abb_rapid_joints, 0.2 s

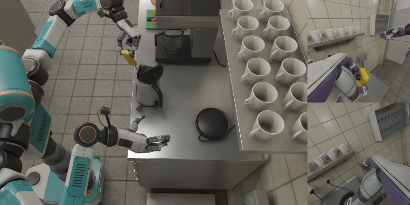R joints 101 48 -72 127 -136 83 -37, 545 -74 463, 60 65 -45, 74 -67 1, 93, tips 15 -10 122, 21 103 119, 4 105 123, -13 105 119, -28 101 98. L joints 97 84 -66 107 126 -69 15, 429 282 421, -13 -56 -82, -92 38 -11, 18, tips 15 -17 122, 15 -68 123, 6 -33 75, -8 -29 68, -17 -31 61. Torso joints 447. Camera 563 -416 1215, -3 50 -86, 100 2 -2
T_ROB_R: MoveAbsJ [100.7,47.7,-71.9,126.9,-136.2,82.7,-37.4], vmax, fine, tool0;
T_ROB_R: g_MoveTo 93.1;
T_ROB_R: Set_thumb [14.8,-9.7,122.0];
T_ROB_R: Set_index [21.3,103.4,119.1];
T_ROB_R: Set_middle [3.9,105.1,122.9];
T_ROB_R: Set_ring [-12.6,105.4,119.5];
T_ROB_R: Set_little [-28.4,101.5,98.4];
T_ROB_L: MoveAbsJ [96.6,83.7,-66.1,106.9,125.7,-69.1,15.1], vmax, fine, tool0;
T_ROB_L: g_MoveTo 18.5;
T_ROB_L: Set_thumb [15.1,-16.9,121.6];
T_ROB_L: Set_index [15.0,-67.8,122.8];
T_ROB_L: Set_middle [6.5,-32.9,75.1];
T_ROB_L: Set_ring [-8.0,-29.3,68.5];
T_ROB_L: Set_little [-17.5,-30.6,61.2];
Set_torso [446.9];

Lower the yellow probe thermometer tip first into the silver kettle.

T_ROB_L: MoveAbsJ [96.7,83.7,-66.1,107.0,125.6,-69.1,15.2], vmax, fine, tool0;
T_ROB_L: g_MoveTo 3.4;
T_ROB_L: Set_thumb [14.8,-23.8,120.7];
T_ROB_L: Set_index [16.1,-61.6,121.9];
T_ROB_L: Set_middle [6.4,-32.8,75.7];
T_ROB_L: Set_ring [-8.2,-29.3,67.7];
T_ROB_L: Set_little [-16.5,-30.7,62.4];
